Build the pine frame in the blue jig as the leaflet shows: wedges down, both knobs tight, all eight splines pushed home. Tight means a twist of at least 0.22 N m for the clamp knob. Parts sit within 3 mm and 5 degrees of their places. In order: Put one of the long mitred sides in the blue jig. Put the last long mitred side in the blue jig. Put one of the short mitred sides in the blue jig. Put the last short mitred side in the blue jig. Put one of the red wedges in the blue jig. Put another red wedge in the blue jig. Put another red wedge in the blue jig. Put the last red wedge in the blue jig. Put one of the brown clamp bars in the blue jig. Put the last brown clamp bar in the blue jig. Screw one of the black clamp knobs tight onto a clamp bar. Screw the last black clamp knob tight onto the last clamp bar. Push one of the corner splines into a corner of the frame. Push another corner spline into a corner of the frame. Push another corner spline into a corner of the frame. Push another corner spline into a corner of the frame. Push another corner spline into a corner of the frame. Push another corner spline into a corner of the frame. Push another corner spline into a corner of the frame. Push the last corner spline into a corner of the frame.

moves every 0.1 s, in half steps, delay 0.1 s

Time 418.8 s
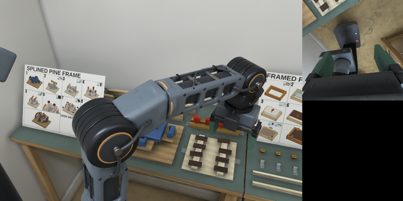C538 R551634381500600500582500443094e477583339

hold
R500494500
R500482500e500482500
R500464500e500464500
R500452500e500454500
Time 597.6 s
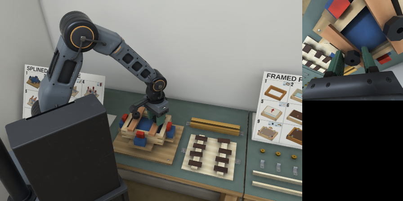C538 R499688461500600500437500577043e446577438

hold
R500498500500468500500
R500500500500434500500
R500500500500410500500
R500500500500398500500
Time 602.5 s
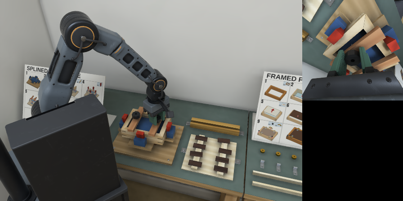C538 R499688461500600499411500454033e446577438

R496502501500600500500
R498502501500582500500
R498502501501564502500
R498500501500552500500
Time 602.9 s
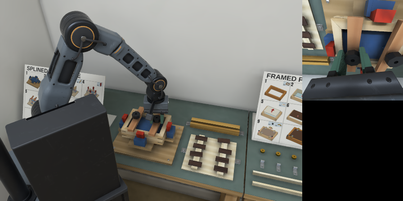C538 R499688461500600499402500520033e446577438

R498500501500538500500
R498500501500528500500
R498500501500516500500
hold
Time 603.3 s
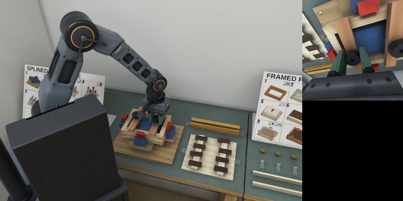C538 R499688461500600499410500543033e446577438

hold
R498500501500504500513
hold
hold
hold
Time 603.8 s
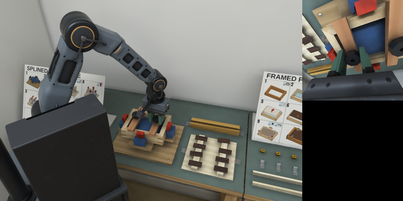C538 R499688461500600499410500544033e446577438

hold
hold
hold
hold
R500494500
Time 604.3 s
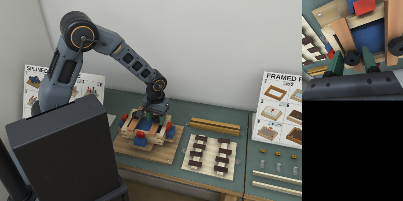C538 R499688461500600499411500545046e446577438

R500482500
R500462500
R500442500
R500438500
